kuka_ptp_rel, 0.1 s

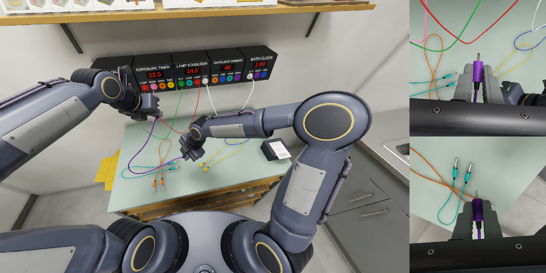R joints -26 34 16 106 -18 38 102, 384 87 199, 8 35 -93, -75 -59 -29, 12. L joints -15 -7 1 104 -15 52 15, 442 178 404, 54 -24 -81, -9 -97 22, 12. Torso joints 570. Base. Head 0 50. Camera 49 1 740, 64 0 -77, 0 -100 0

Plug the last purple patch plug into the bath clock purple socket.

R: PTP_REL {A1 3.03, A2 -2.71, A3 2.03, A4 0.86, A5 -1.27, A6 1.90, A7 -4.46}
R: GRIP(0.0)
L: PTP_REL {A1 -0.44, A2 0.70, A3 1.21, A4 0.72, A5 -1.09, A6 -0.87, A7 3.43}
L: GRIP(0.2)
